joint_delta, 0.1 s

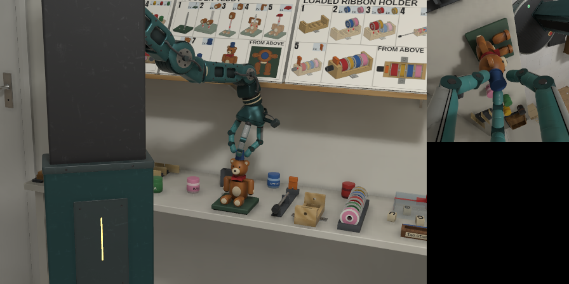R joints 67 44 39 -8 -61 -159, 284 -476 177, -2 29 -96, -8 95 29, 32, tips 0 -24 153, 21 12 152, -21 12 152. Torso joints 832. Base. Camera -1352 99 641, 93 -28 -24, -28 -96 2

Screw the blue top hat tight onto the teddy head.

R500500501500499500490t500506500i496497500m504497500 B500500500
